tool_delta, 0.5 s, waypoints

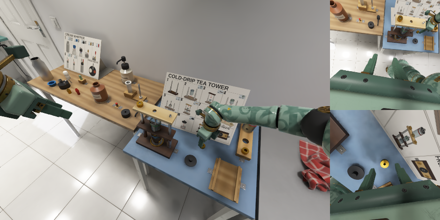R 198 607 379, 0 100 1, 75 0 66, 56. L -287 275 268, 29 87 40, 82 -1 -57, 42. Base. Head -4 45. Camera 663, 0 71 70, 100 0 0

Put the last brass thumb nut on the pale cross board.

R499499542500500501500 L500500500 B500500500 E501500
